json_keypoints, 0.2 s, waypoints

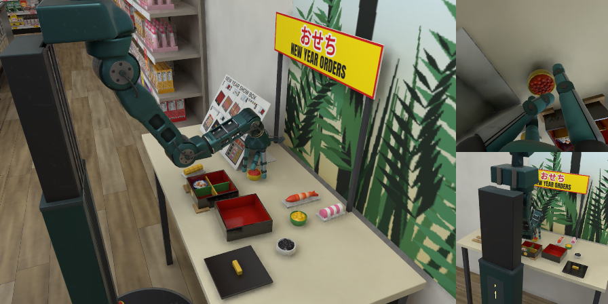R 545 142 40, 0 0 -100, -75 -66 0, 74, tips 0 35 135, 45 26 164, -42 24 164. Base. Camera 88 -1014 810, 25 83 -49, 96 -29 -2
{"arm": {"points": [544.6, 141.6, 160.3, 580.0, 172.6, 40.4, 509.5, 111.0, 40.2], "thumb": [0.0, 35.0, 135.0], "index": [44.6, 25.7, 163.7], "middle": [-42.3, 24.4, 163.9]}, "base": [0.0, 0.0, 0.000]}

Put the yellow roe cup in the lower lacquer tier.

{"arm": {"points": [544.1, 140.6, 160.1, 571.0, 164.1, 40.2, 517.7, 117.6, 40.0], "thumb": [0.0, 34.9, 135.6], "index": [17.6, 10.7, 162.7], "middle": [-15.3, 9.4, 161.9]}}
